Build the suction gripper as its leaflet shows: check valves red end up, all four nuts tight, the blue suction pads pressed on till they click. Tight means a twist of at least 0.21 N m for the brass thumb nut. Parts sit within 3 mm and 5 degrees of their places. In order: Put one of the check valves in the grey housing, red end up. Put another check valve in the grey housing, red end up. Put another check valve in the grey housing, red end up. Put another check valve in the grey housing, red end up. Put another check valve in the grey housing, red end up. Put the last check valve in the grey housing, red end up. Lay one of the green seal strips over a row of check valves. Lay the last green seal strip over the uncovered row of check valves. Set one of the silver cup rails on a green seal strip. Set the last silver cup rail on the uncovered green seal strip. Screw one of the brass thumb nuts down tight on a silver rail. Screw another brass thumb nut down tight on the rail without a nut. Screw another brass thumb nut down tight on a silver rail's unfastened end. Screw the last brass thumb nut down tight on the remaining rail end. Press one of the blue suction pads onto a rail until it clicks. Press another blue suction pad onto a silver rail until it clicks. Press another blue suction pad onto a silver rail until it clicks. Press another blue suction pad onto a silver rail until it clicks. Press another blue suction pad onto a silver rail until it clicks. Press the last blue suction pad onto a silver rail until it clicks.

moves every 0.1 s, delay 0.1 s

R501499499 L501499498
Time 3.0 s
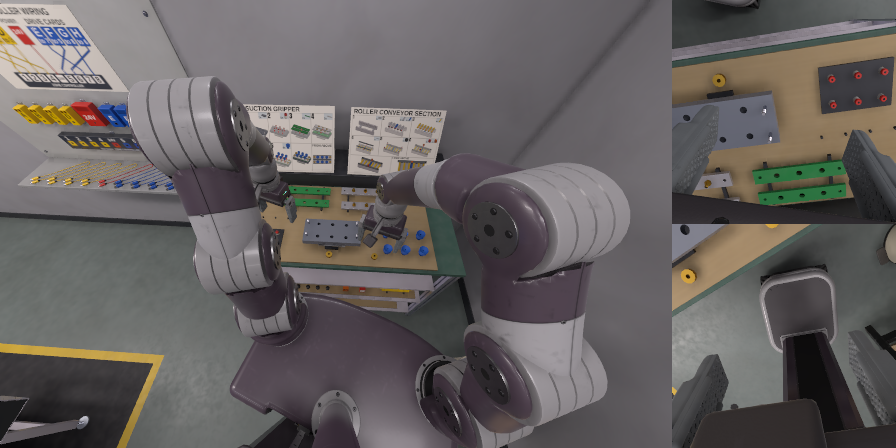C556 R531644332500600501592500462094e545542281 L456640355500600501408500539094e464535304

B500501497
B501502489
L500499499 B503504477
B504506466
B505508456
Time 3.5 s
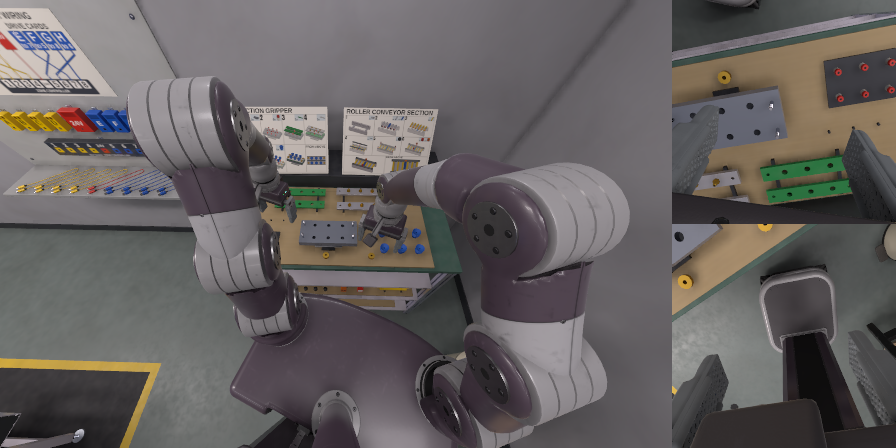C556 R531644333500600501592500462094e545542281 L456640355500600501408500539094e464535305

R500500499 B506509447
B507511439
B507512432
B508513427
R501499499 B509513424
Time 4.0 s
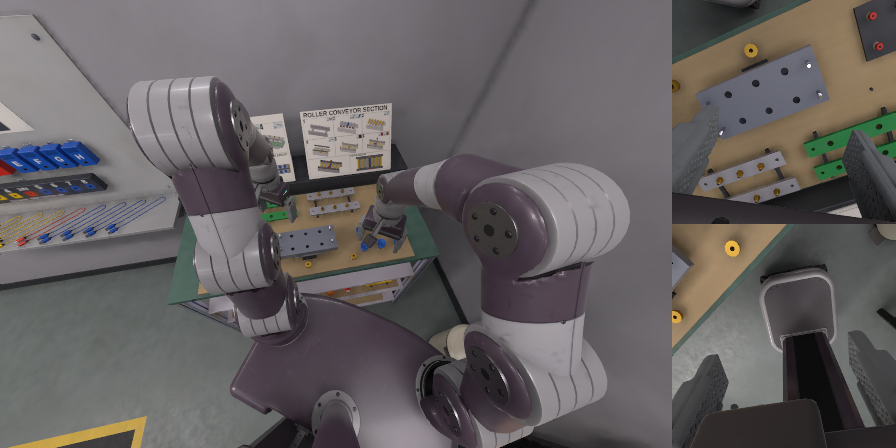C556 R531644332500600501592500462094e545542281 L456640355500600500408500539094e464535305

B509513423
B509514423
B509514425
B508513428
B507511433
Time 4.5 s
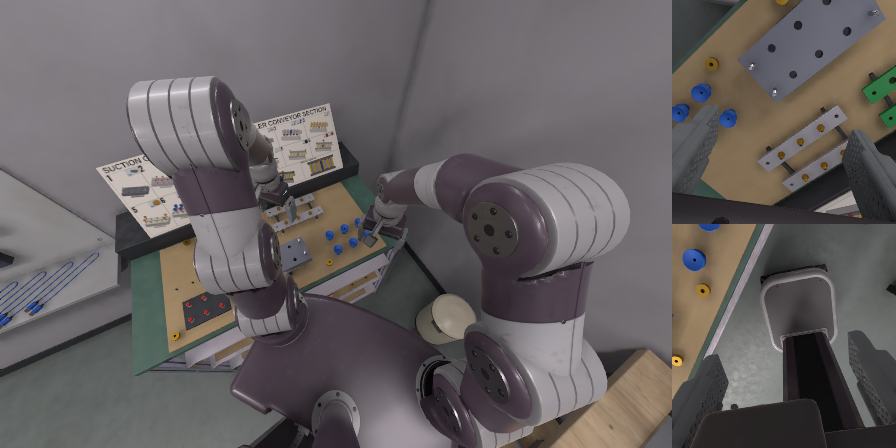C556 R531644332500600500592500462094e545542281 L456640355500600500408500539094e464535304

B507510440
B506509449
B504508458
B503506468
B502504479
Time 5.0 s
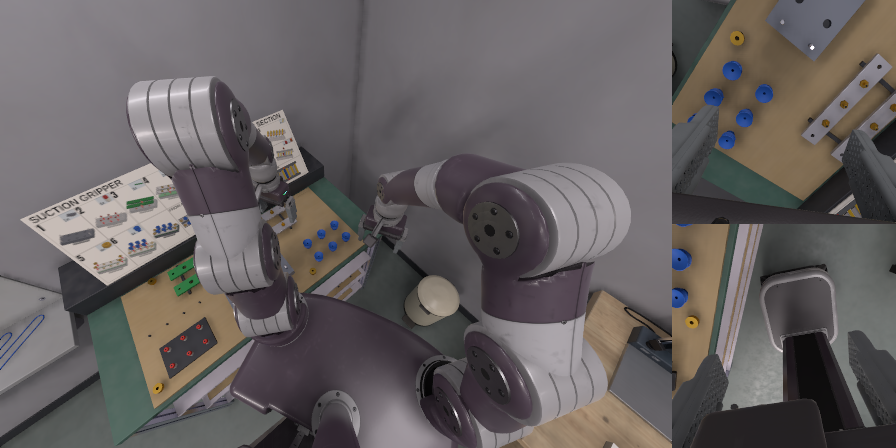C556 R531644332500600500592500462094e545542280 L456640355500600500408500539094e464535304

B501502490
hold
hold
hold
hold
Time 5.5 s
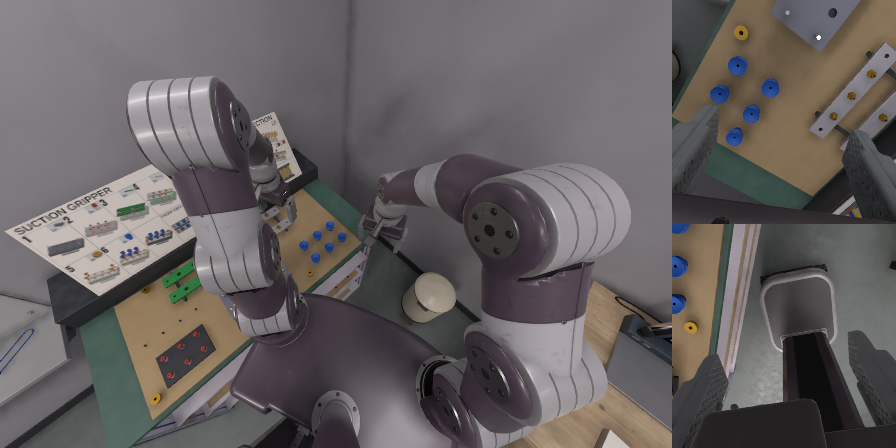C556 R531644332500600500592500462094e545542281 L456640355500600500408500539094e464535304

hold
R501502499 L501502499
R501508498e500509500 L501508498e500509500
R501516498e500517499 L501515498e500517499
R501522498e500522500 L501521498e500521500
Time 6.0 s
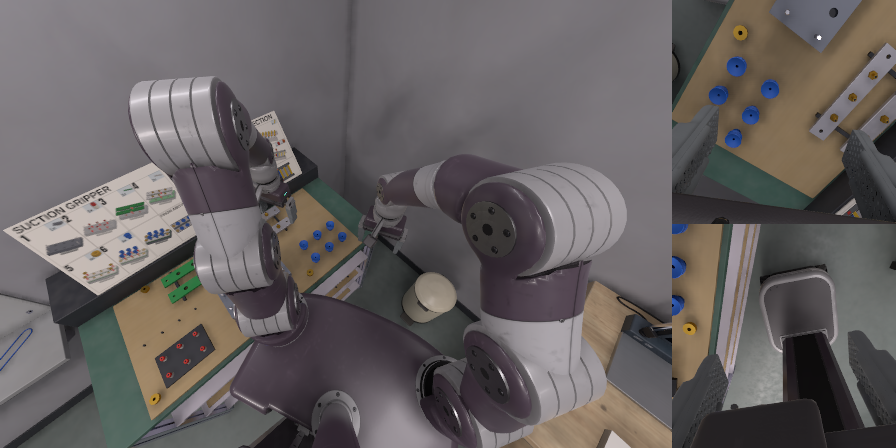C556 R531645332500600500592500462094e545542281 L456640355500600500408500539094e464535305

R500524499e499522502 L500524499e499522503
R500523499e499522502 L500523499e500522503
R501520499e500521500 L501520499e500521500
R501520499e500521500 L501520498e500521500
R501519498e500520500 L501519498e500520499
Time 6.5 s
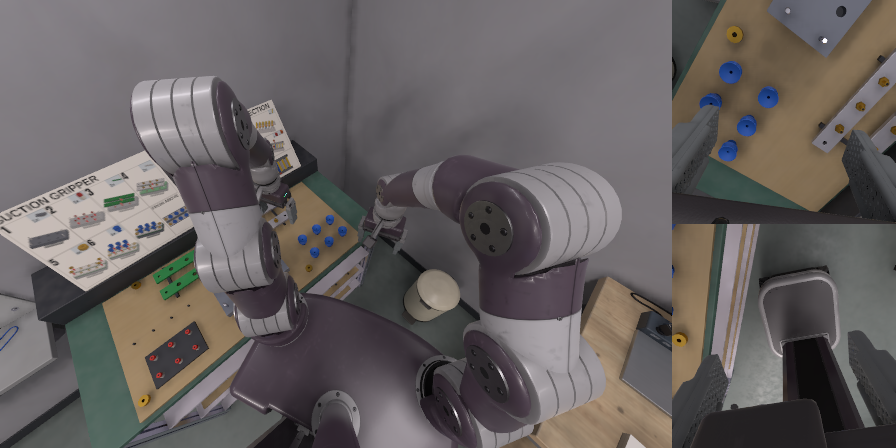C556 R531646332500600500592500462094e544543282 L456642355500600500408500539094e463536305

R500518498e500520500 L501518498e500520499
R500519499e500520500 L500518499e500520499
R501520499e500521500 L500519499e500520500
R501517499e501519498 L501517499e500519498
R501510498e501515496 L501510499e501516495
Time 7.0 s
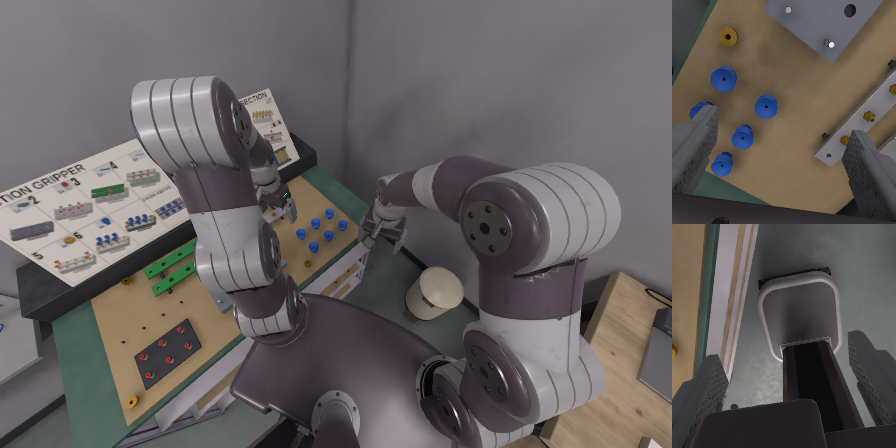C556 R531646332500600500592500462094e545543281 L456641355500600500408500539094e464535305

L501503498
hold
R500500499
L500500499
hold
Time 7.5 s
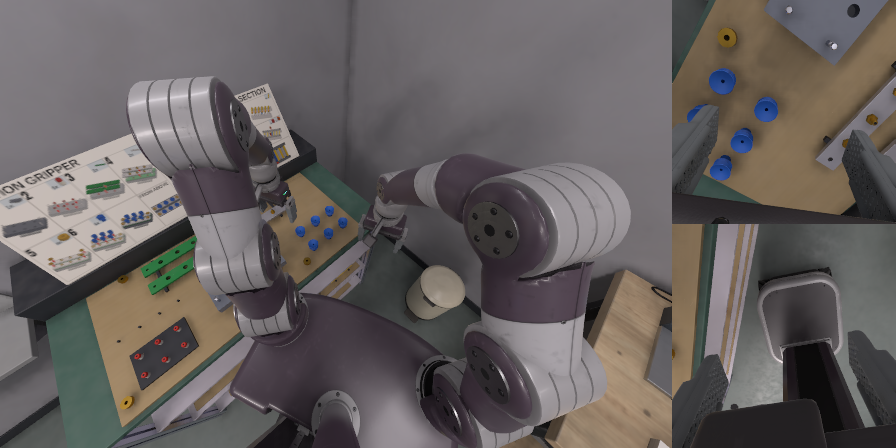C556 R531644332500600500592500462094e545542281 L456640355500600500408500539094e464535304

L499497497
L493492491500501500500
R501499498 L485490483500503500500
L475496473500505500500
L466503465500505500460
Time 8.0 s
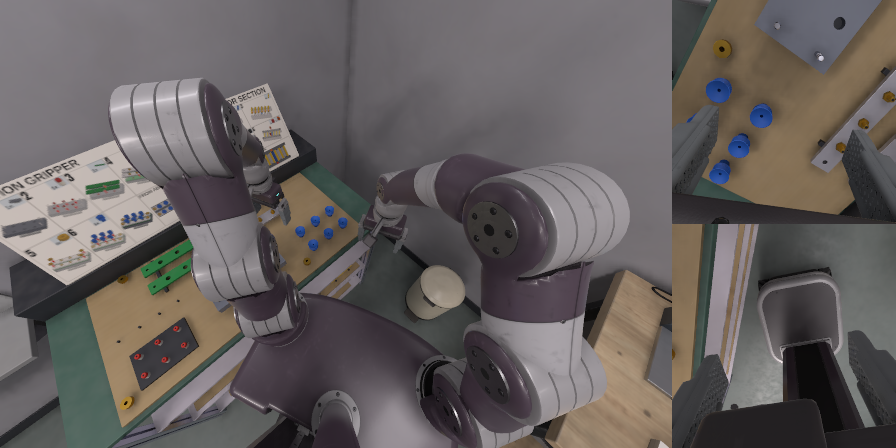C556 R531644332500600500592500462094e545542281 L449638348500600501410500543094e462533298

L463508462500506500460
L463511462500506501460
L463513462499506501476
L463514463499506501500
L463516462499506502500
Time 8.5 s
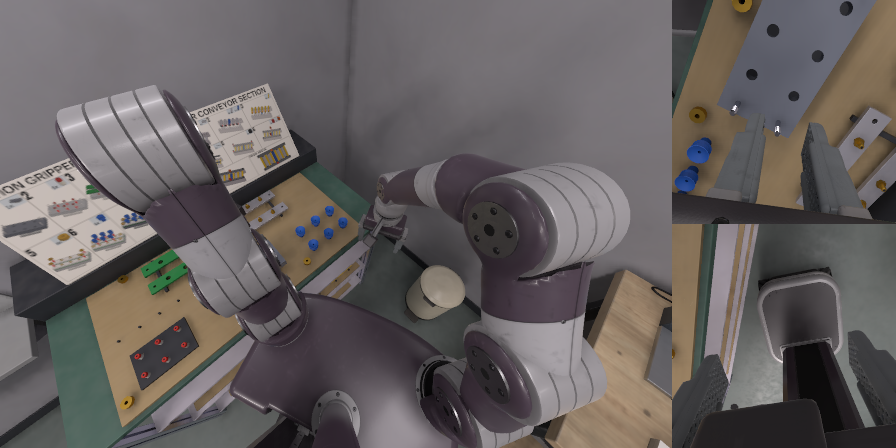C556 R531644332500600500592500462094e545542281 L428644329501600501415501553030e456534293

L464517462499506502500
L464517463499506501500
L464518464499506501500
L464519463499506502500
L464520464499506502500
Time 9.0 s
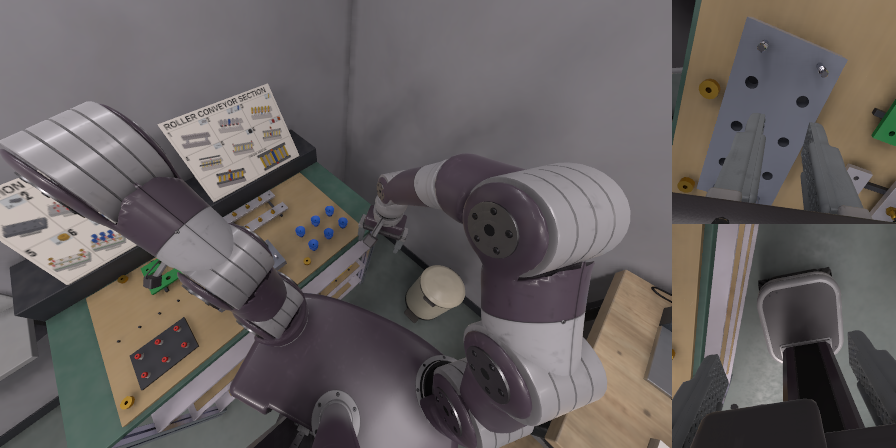C556 R531644332500600500592500462094e545542281 L408654309501600501422500562030e441538292

L465521464499506501500
L465522464499506501500
L465523465499506502500
L466525466499506502500
L468527468499505501500
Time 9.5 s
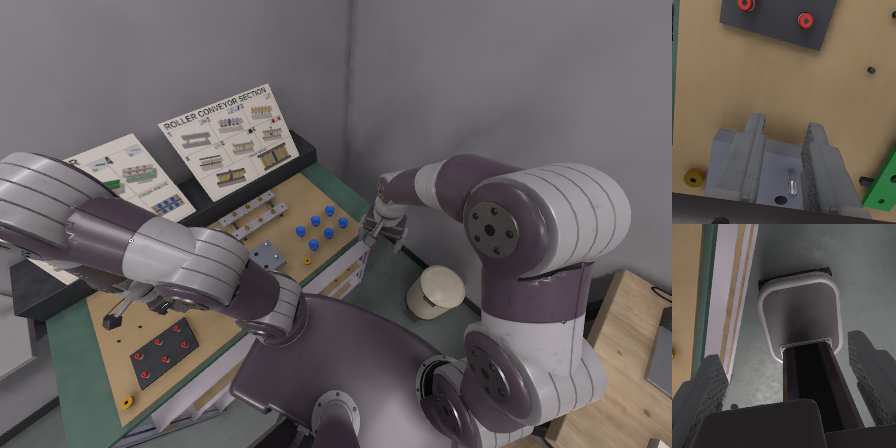C556 R531644332500600501592500462094e545542281 L388667291501600501429500571030e421548285

L472528471499505501500
L480526479
L488520488499502502500
L495510495
L499502499500500501500
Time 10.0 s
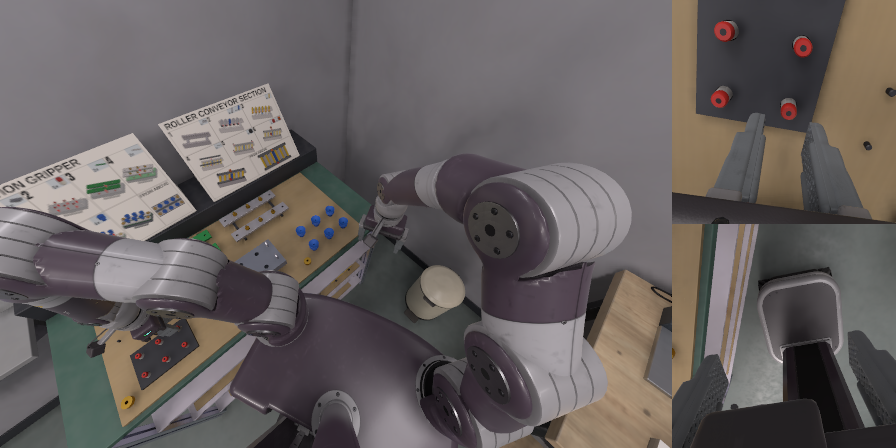C556 R531644332500600501592500462094e545542281 L379679281500600500433500574030e410559280

hold
hold
hold
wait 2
L502499500
L502498500
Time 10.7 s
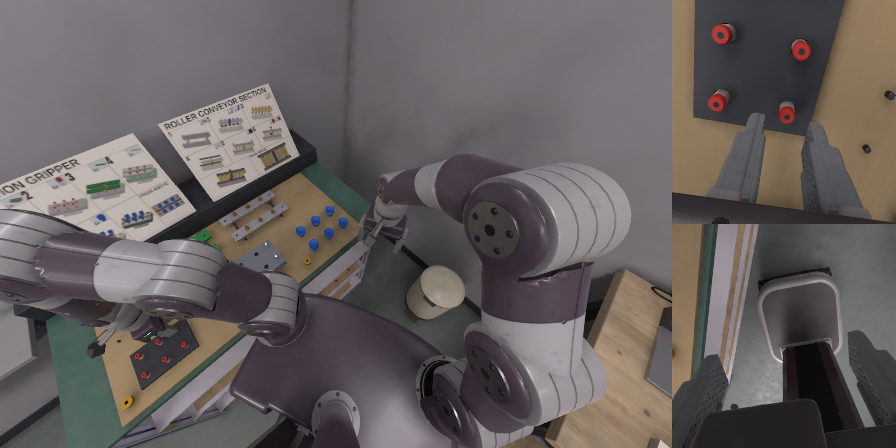C556 R531644332500600501592500462094e545542281 L378679281500600500433500574030e410559280

hold
hold
L499508500
L497516500
L498519500
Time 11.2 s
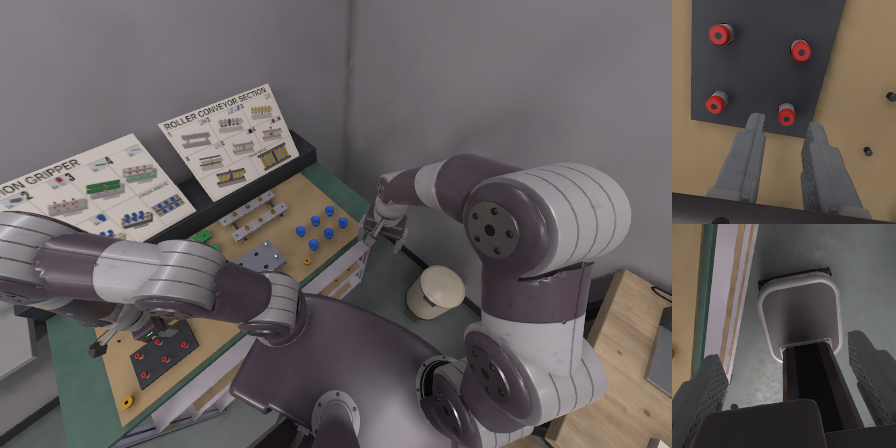C556 R531644332500600501592500462094e545542281 L378682282500600500433500574030e408562280

L500518500
L502511500
L501502500
hold
L501499500499500500470
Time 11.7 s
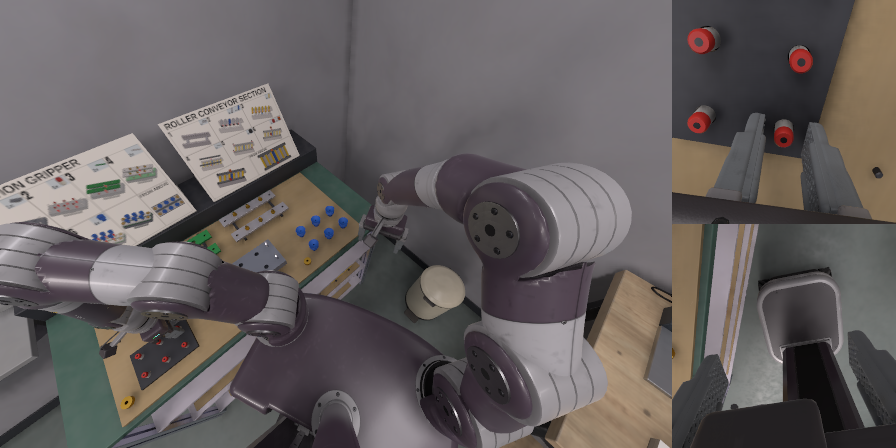C556 R531644332500600501592500462094e545542281 L378687282500600500433500574030e405566280

hold
hold
hold
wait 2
L501490500
L502479501
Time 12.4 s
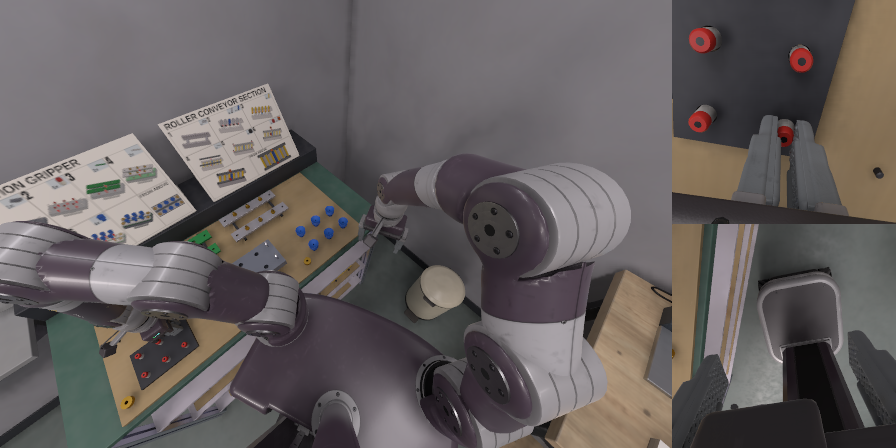C556 R531644332500600501592500462094e545542281 L378687282500600499433501574012e406565281

L509470505
L518465510
L526464515
L531466518
L534469520
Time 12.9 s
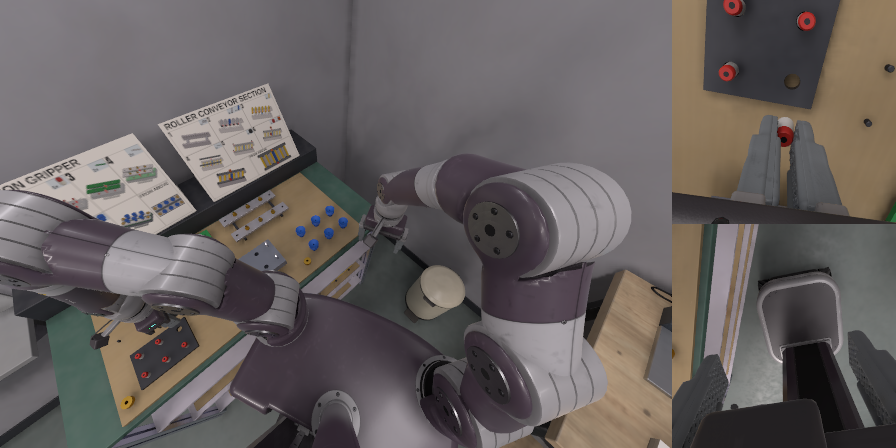C556 R531644332500600501592500462094e545542281 L386670287499600499433500574012e421549284

L535471521501501499500
L537474522
L539478522
L541485523
L541495524
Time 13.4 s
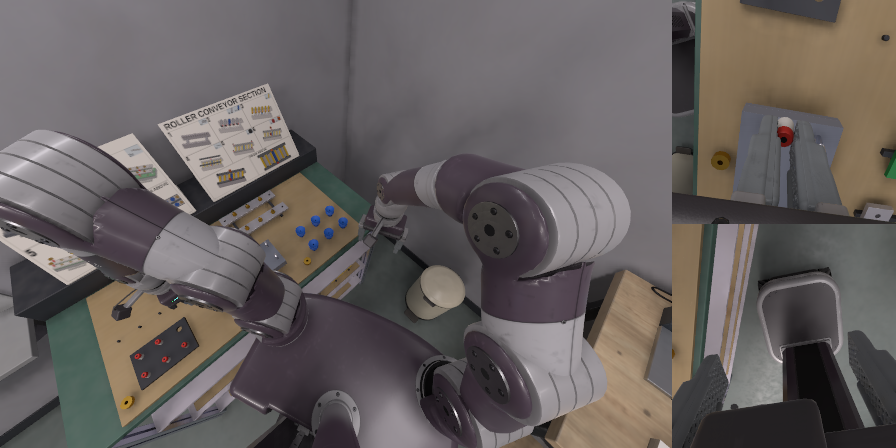C556 R531644332500600501592500462094e545542281 L405656299499600499433500575012e441538288

L534512520
L524526514
Re500499500 L514527508e486516514
L506522503e487515510
L503511499e492509506
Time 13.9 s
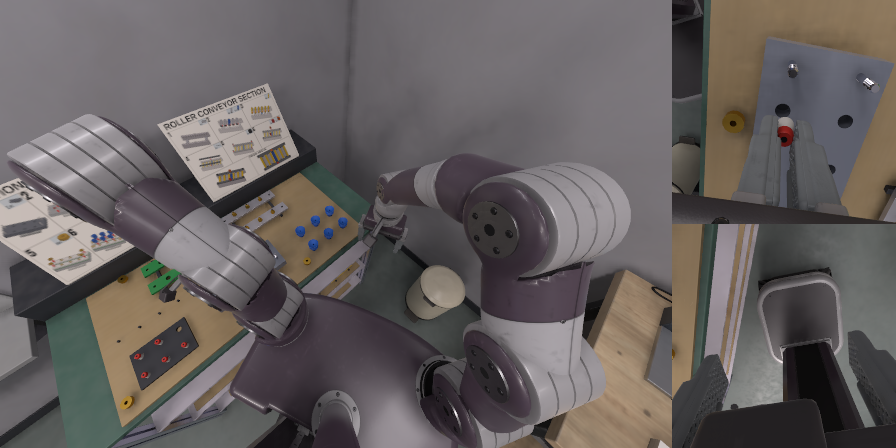C556 R531644332500600501592500462094e545542281 L419665307500600500433500575012e439543295

Le497503502
L501499499
hold
hold
L501504499
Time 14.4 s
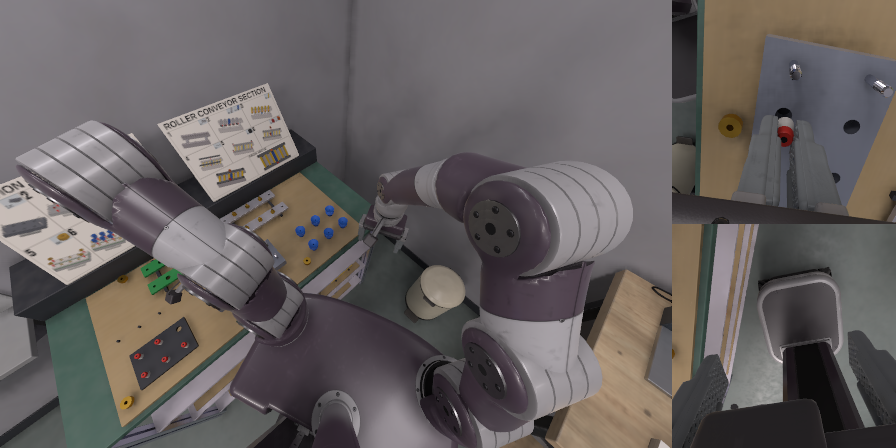C556 R531644332500600501592500462094e545542281 L419667307500600500433500575012e438543296

L502509499
L501509499
L501508500
L501511499
L500513499
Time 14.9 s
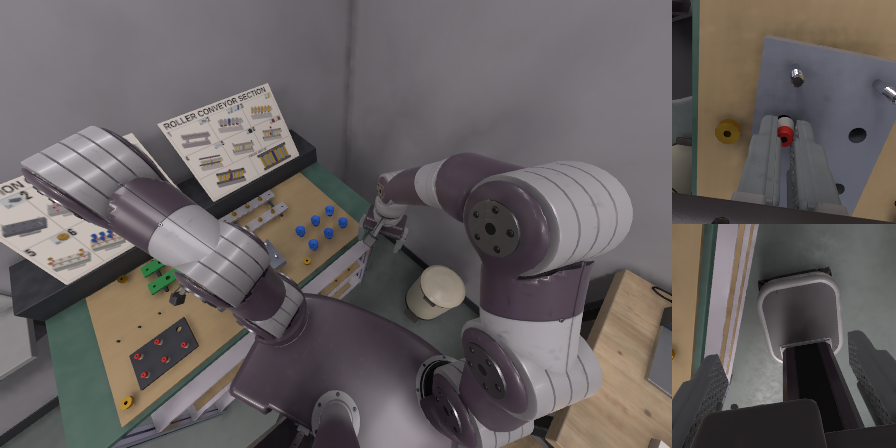C556 R531644332500600501592500462094e545542281 L419672307500600500433500575012e433547298

L500509500
hold
L501499500500500501500
hold
hold
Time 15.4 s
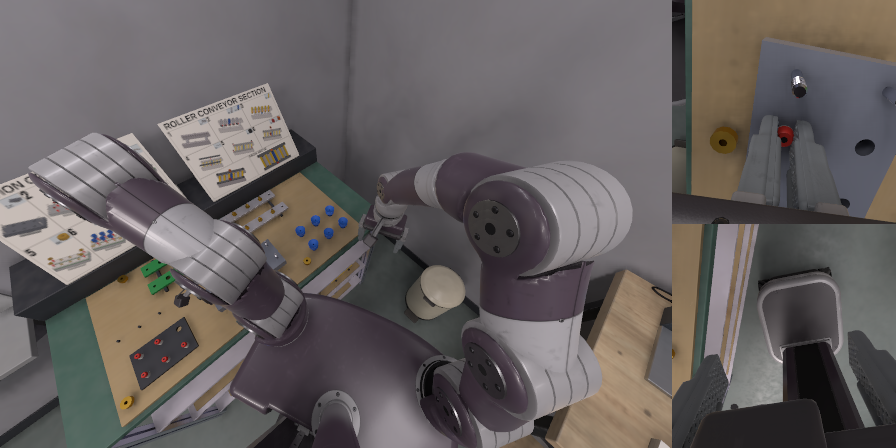C556 R531644332500600501592500462094e545542281 L419675307500600500433500575012e431549300

L500499499500500500512
hold
hold
hold
hold
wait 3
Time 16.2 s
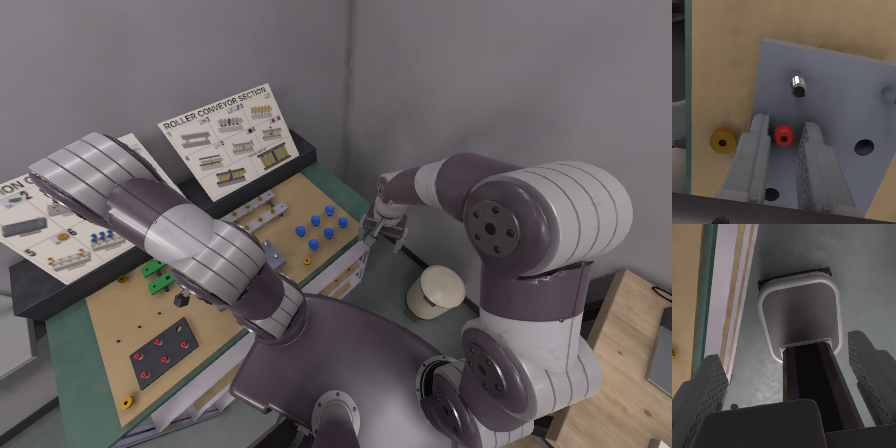C556 R531644332500600501592500462094e545542281 L419675307500600500433500575024e431549300

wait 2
L501489499
L500477497
L494469491
L487467483500500500506
L478478473
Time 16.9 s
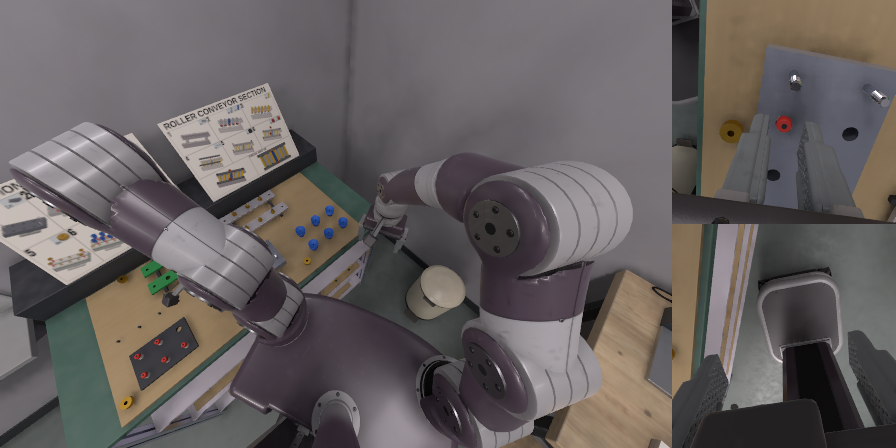C556 R531644332500600500592500462094e545542281 L416663303499600500433499575030e440541292

L471493465
L468505462
L469512462
L470518464
L472522465
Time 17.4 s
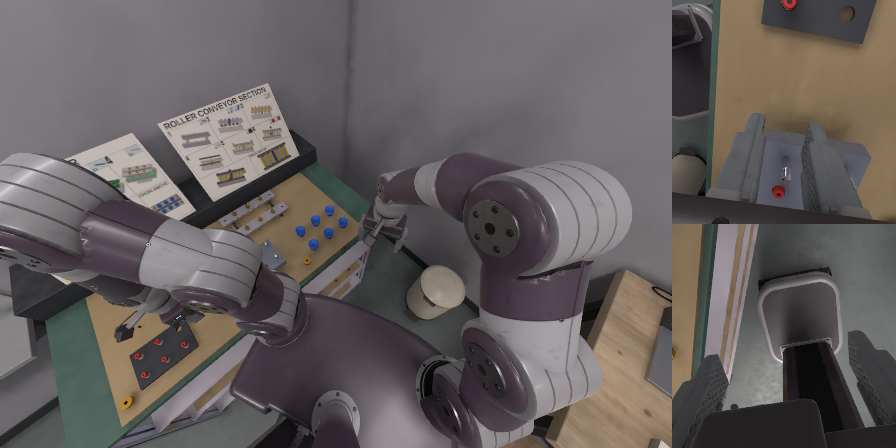C556 R531644332500600500592500462094e545542281 L399666284500600501433500574030e428545281

L474525467
L477526470
L483524478
L490520486
L496512493
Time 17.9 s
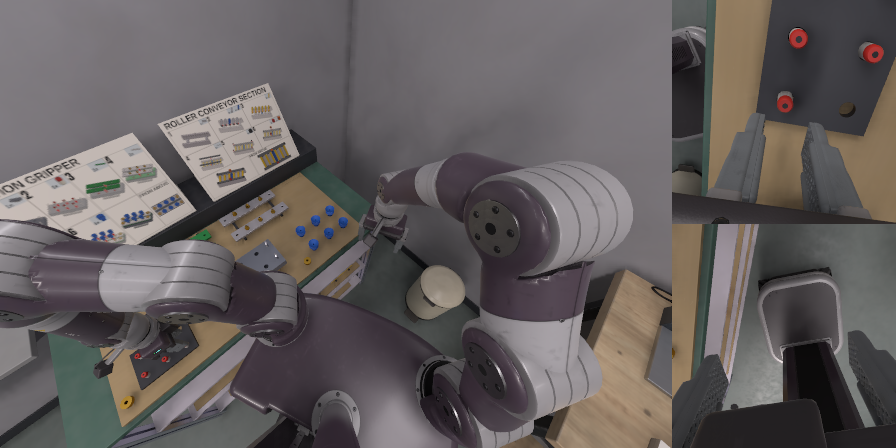C556 R531644332500600501592500462094e545542281 L388679271500600500433500575030e415557273

hold
hold
hold
hold
L500506500
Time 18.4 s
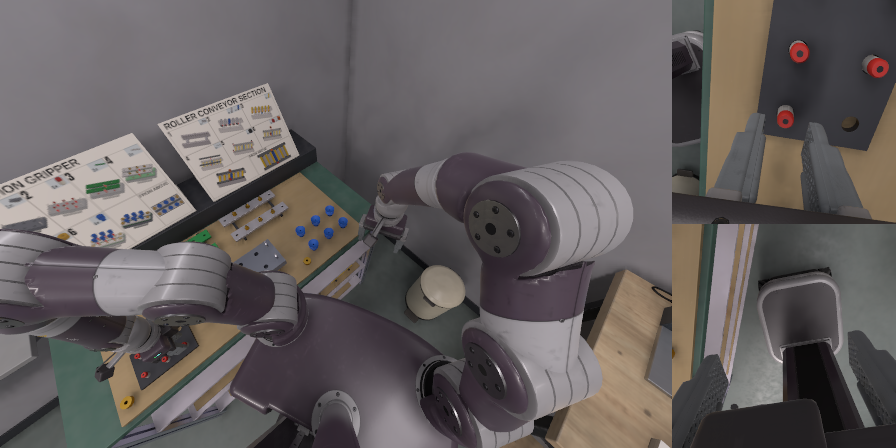C556 R531644332500600501592500462094e545542281 L388680270500600499433500575030e414558273

L499512500
L500514500
L500513500501500500500
L501507499
hold
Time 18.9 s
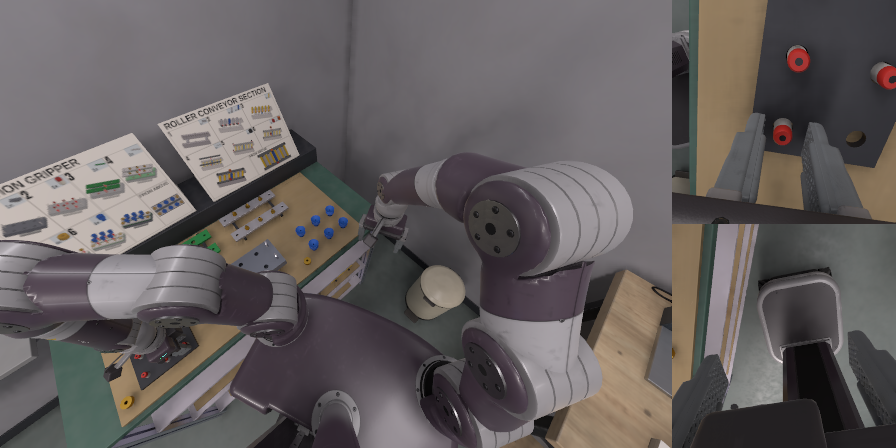C556 R531644332500600501592500462094e545542281 L387687270500600500433500575030e410563272

L501499500
L501500500500500500470
L501500500
L501499500
hold
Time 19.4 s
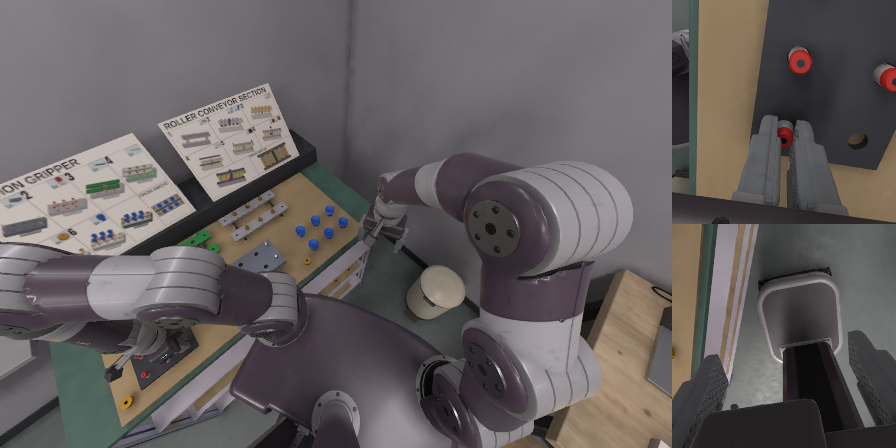C556 R531644332500600501592500462094e545542281 L387687270500600500433500575012e410563272

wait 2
L501489500
L501478501
L505468507
L508462516
L512463526
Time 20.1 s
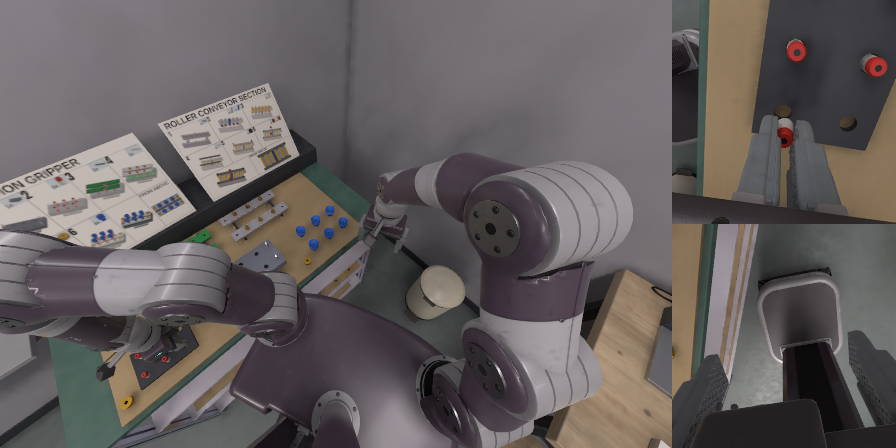C556 R531644332500600501592500462094e545542281 L389676273499600500433500574012e418553275

L515466533
L517470537
L518474540
L519478542
L520483544
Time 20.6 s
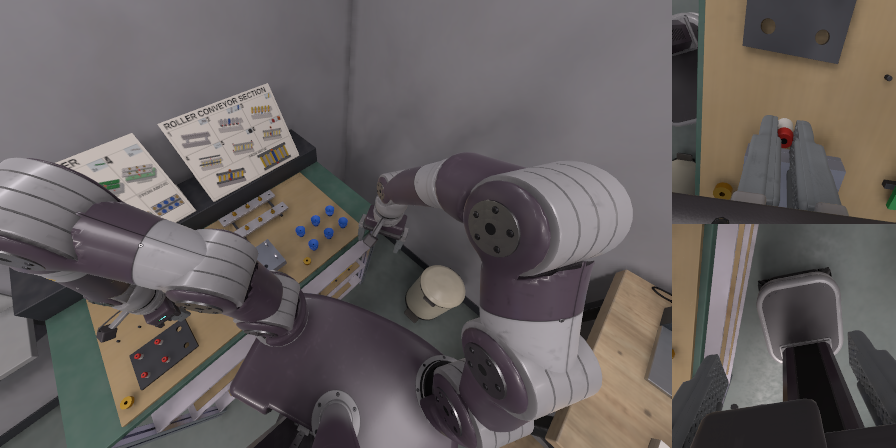C556 R531644332500600501592500462094e545542281 L397660292499600499433500574012e434542286

L521490545
L520498545500500499500
L518511540
L515522532
L509525519
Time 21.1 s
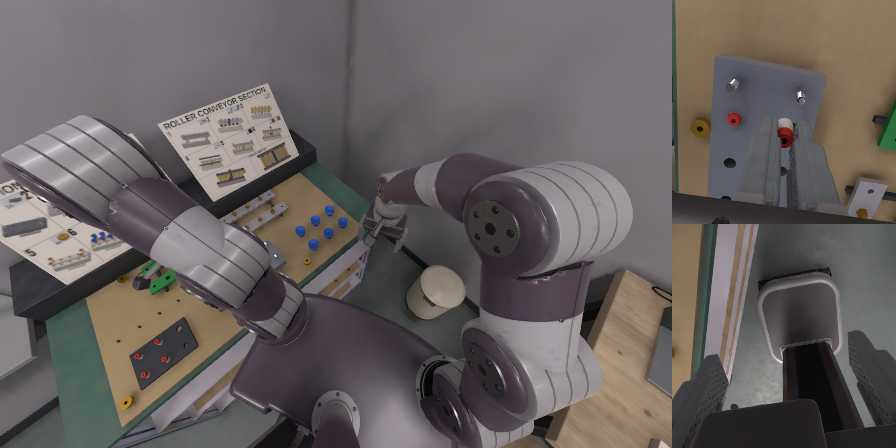C556 R531644332500600501592500462094e545542281 L407660314500600498433501575012e436543298

L504522508
L503513501
hold
hold
hold
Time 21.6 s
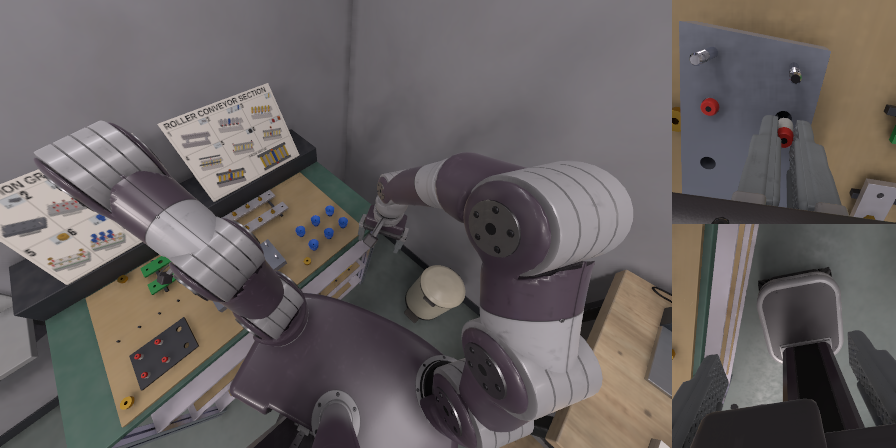C556 R531644332500600501592500462094e545542281 L409668318500600500433500574012e433547302

hold
L500503500
L500507499
L501507499
L501507500
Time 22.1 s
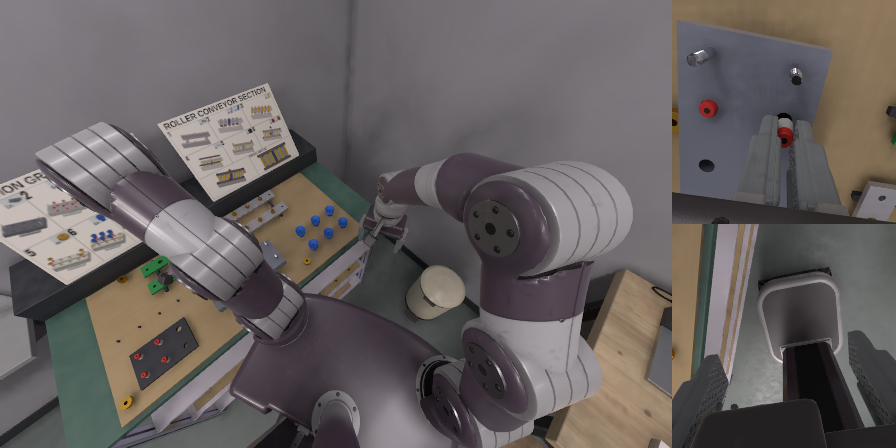C556 R531644332500600501592500462094e545542281 L409670318501600499433501574012e431549303

L501510500
L500512499
L500507499
hold
hold
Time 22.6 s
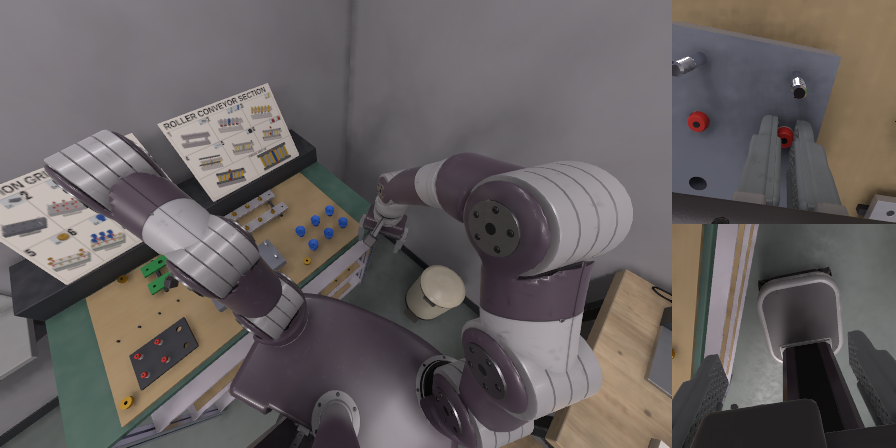C556 R531644332500600501592500462094e545542281 L409675318501600499433501574012e428552305

hold
L501499500501500501512
hold
L500499499500500500500
hold
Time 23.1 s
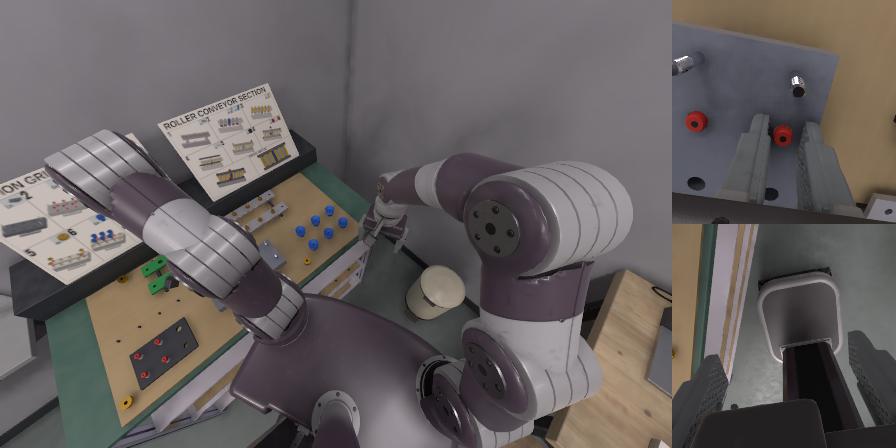C556 R531644332500600501592500462094e545542281 L409675318500600500433499575024e428551305

hold
hold
L501488499
L499477497
L491471488
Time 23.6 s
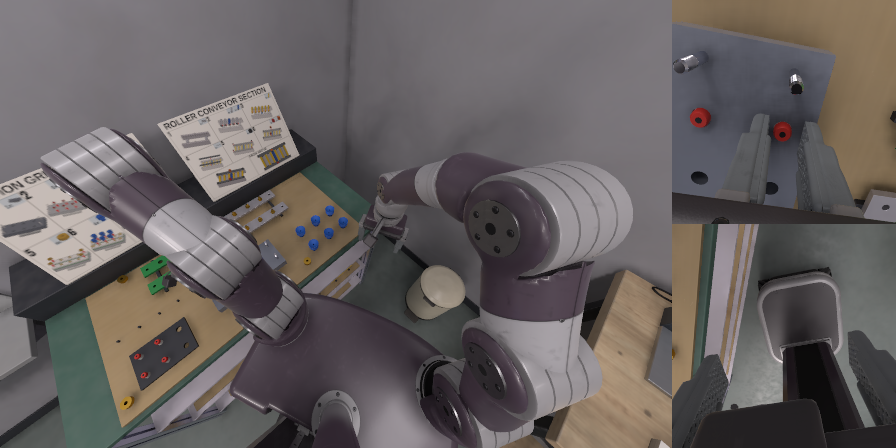C556 R531644332500600500592500462094e545542281 L408670318500600500433500575024e431548302

L482470478500500500506
L474478469
L468488464
L466497461
L466504461
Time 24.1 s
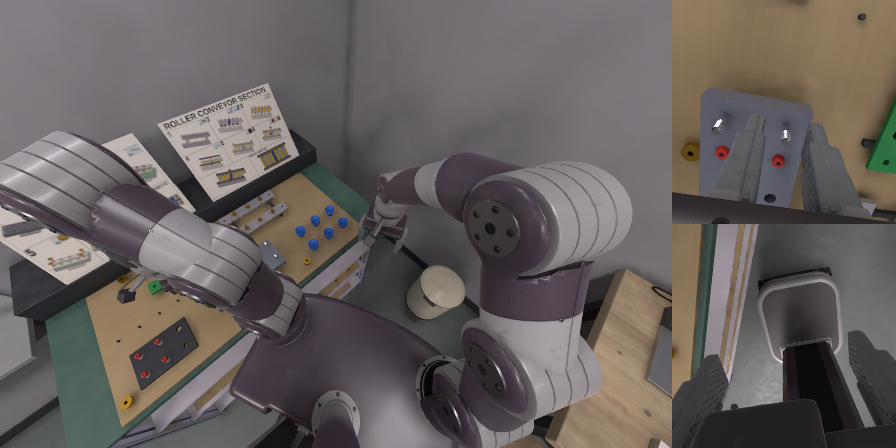C556 R531644332500600500592500462094e545542281 L393660302500600501433500575030e430545290

L467508461
L468511461
L468515462
L469520464
L472525467
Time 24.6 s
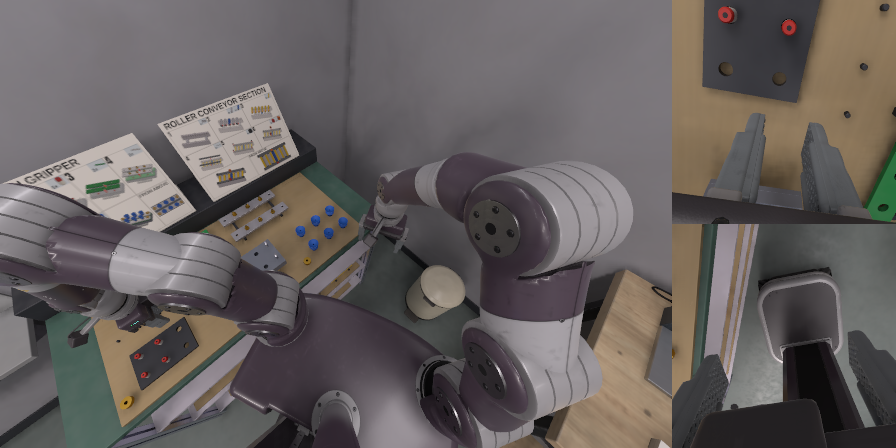C556 R531644332500600501592500462094e545542281 L375668282501600501433500574030e416554280

L476528471
L484527480
L492522490
L498513496500500501500
hold
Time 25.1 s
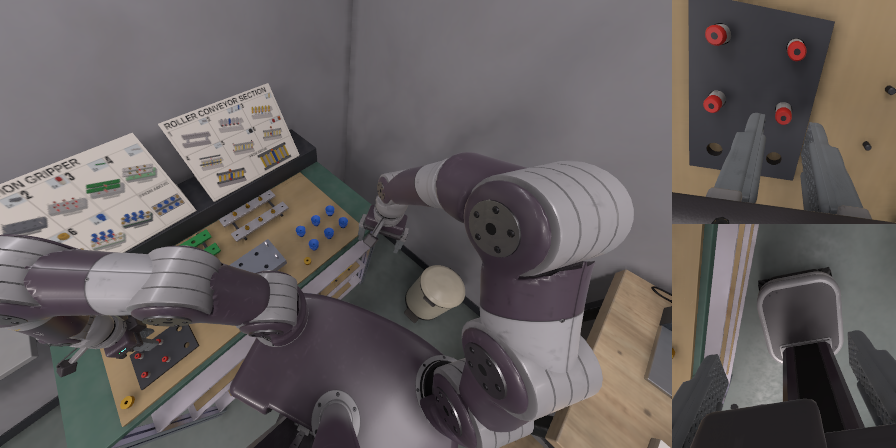C556 R531644332500600501592500462094e545542281 L368680273500600500433500575030e407565274

hold
hold
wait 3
L501499501
hold
hold
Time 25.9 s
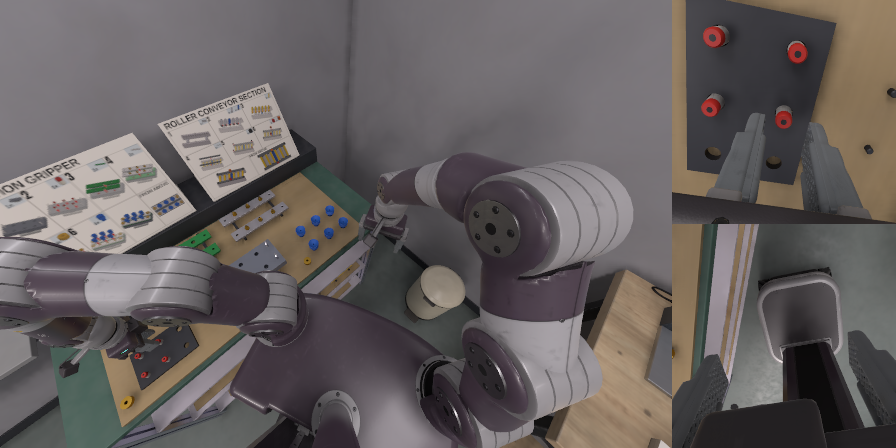C556 R531644332500600501592500462094e545542281 L367680273500600500433500575030e406565275

hold
L500505499
L500512499
L501515500
L501513500
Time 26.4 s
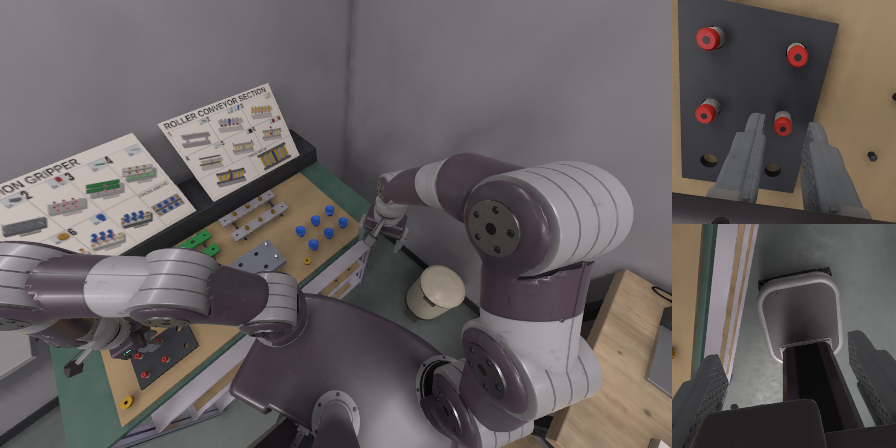C556 R531644332500600501592500462094e545542281 L367685273500600500433500575030e404568274

L501507500
hold
hold
L501499500500500500470
hold
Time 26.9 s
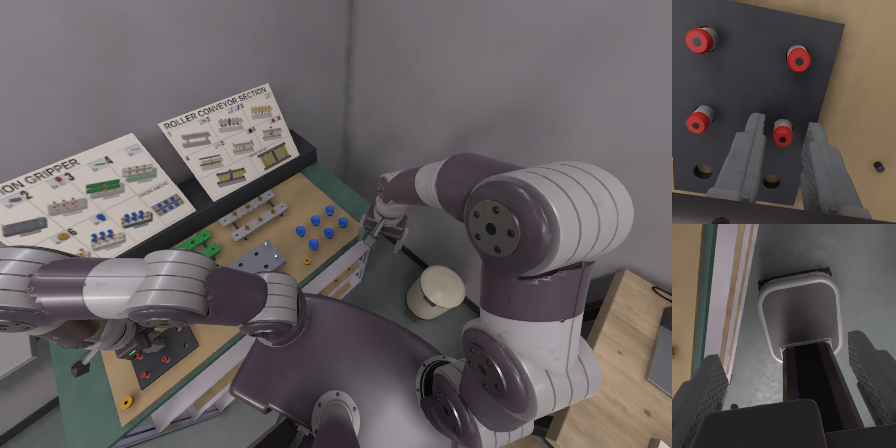C556 R531644332500600501592500462094e545542281 L367687273500600500433500575015e403570274

hold
hold
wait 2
L501489500
L503478501
L510470506
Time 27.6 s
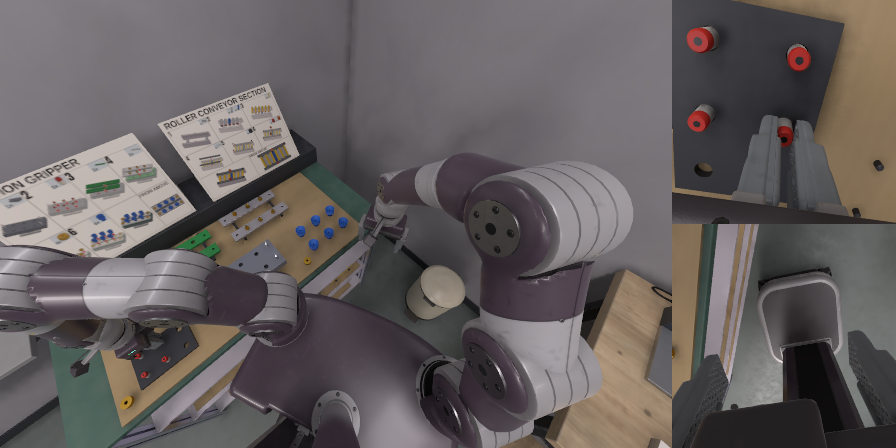C556 R531644332500600501592500462094e545542281 L367684273500600500433500575012e406566275

L519466513
L528466519
L534470523
L537474525500500499500
L538477527
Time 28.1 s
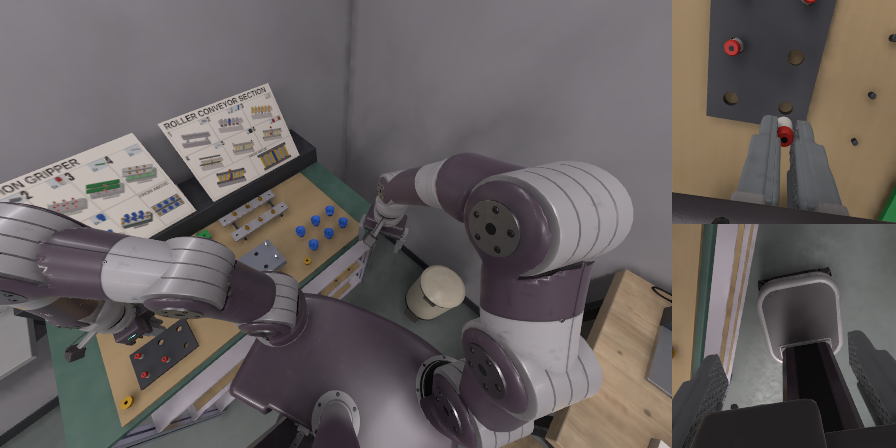C556 R531644332500600501592500462094e545542281 L380667282499600500433499575012e421550281

L539480527
L540482527
L541484528
L542487528
L542490528
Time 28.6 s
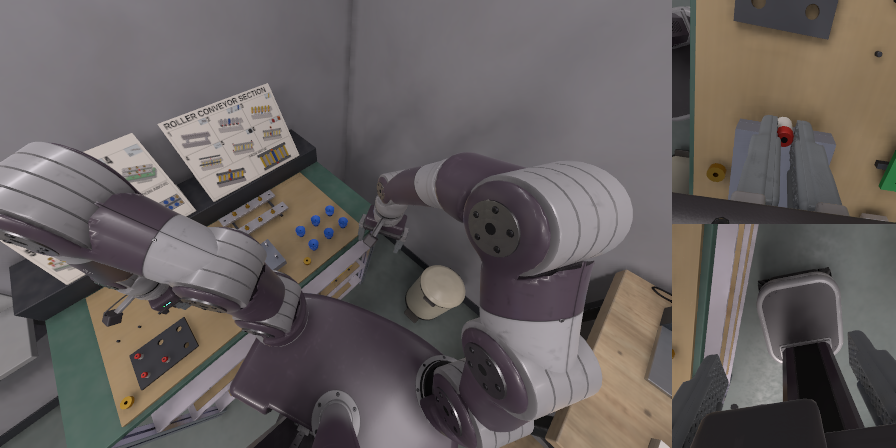C556 R531644332500600501592500462094e545542281 L401657297499600499433500575012e439540288

L542493529
L542499529
L541505528
L536515525
L530524520
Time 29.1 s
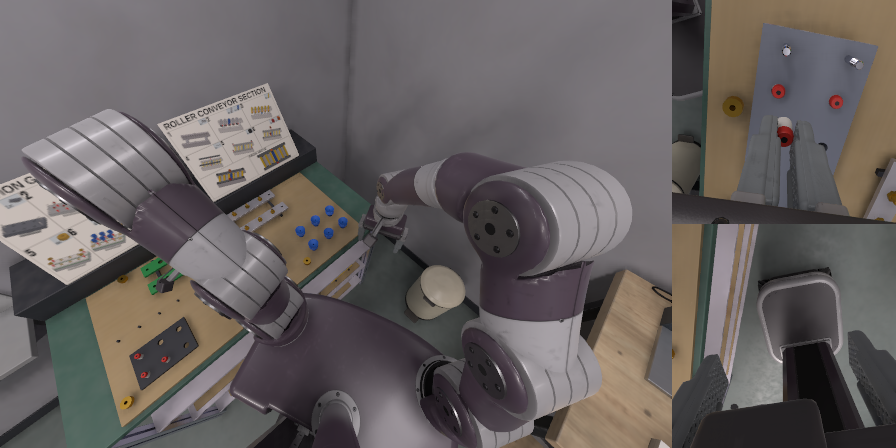C556 R531644332500600501592500462094e545542281 L423657312499600499433500575012e449539295

L519525512501500499500
L509521505
L503512501
hold
hold
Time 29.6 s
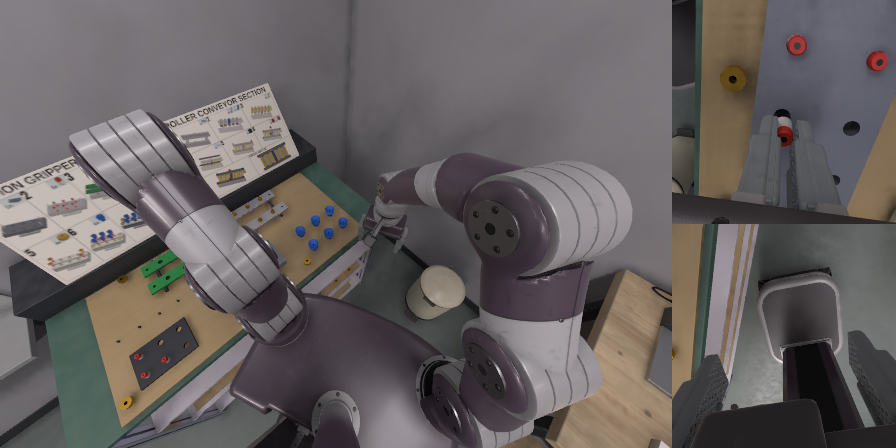C556 R531644332500600500592500462094e545542281 L430668317500600500433500575012e444544302

hold
L501499499
hold
hold
hold
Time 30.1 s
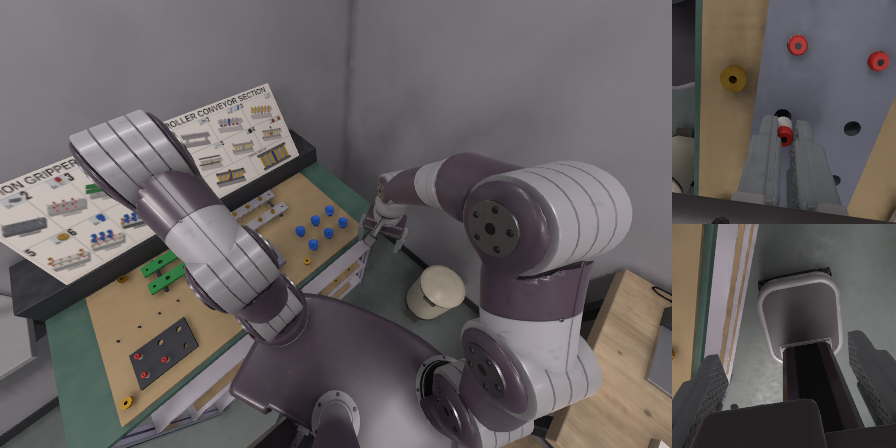C556 R531644332500600501592500462094e545542281 L430668317500600500433500575012e444544302

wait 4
L501499498
hold
hold
hold
L501503500
